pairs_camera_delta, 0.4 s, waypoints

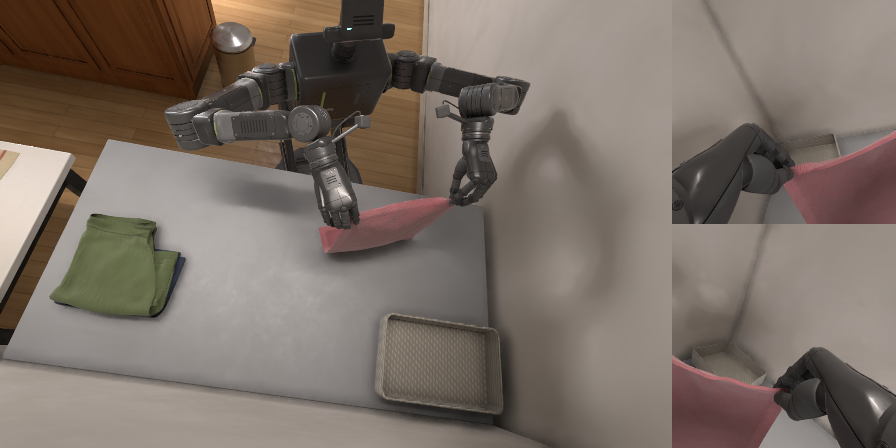R 35 -10 719, 24 61 75, 25 71 -66, 0, tips 15 41 124, 22 52 126, 2 49 124, -13 47 122, -27 49 109. L 282 -59 772, -27 71 65, -31 -70 64, 0, tips 15 -41 124, 22 -51 126, 3 -51 126, -12 -47 122, -28 -49 109. Base. Camera 1039, 12 -37 -92

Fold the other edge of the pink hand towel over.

R: position x=-3 y=-15 z=-3 thumb thumb_x=+5 thumb_y=+37 thumb_z=-22 index index_x=-5 index_y=-25 index_z=-13 middle middle_x=+2 middle_y=-8 middle_z=-5 ring ring_x=+0 ring_y=+0 ring_z=+0 little little_x=-1 little_y=+0 little_z=+0 | L: position x=-2 y=-17 z=-4 rotation rx=-0.3 ry=+0.3 rz=-0.2 thumb thumb_x=+6 thumb_y=-39 thumb_z=-23 index index_x=-4 index_y=+25 index_z=-13 middle middle_x=+2 middle_y=+12 middle_z=-6 ring ring_x=+0 ring_y=+0 ring_z=+0 little little_x=+0 little_y=+0 little_z=+0 | base forward=+0 left=+0 turn_left=+0.0
